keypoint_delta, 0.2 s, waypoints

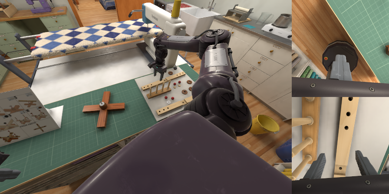R 101 554 602, 0 100 0, -62 0 79, 62. L -421 394 -19, 0 100 0, 28 0 96, 0. Base. Head -44 54. Camera 660, 0 81 58, 100 0 0

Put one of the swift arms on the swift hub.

R570530545490500488510500512 L501500499499499501499499501 B500500500 E502500
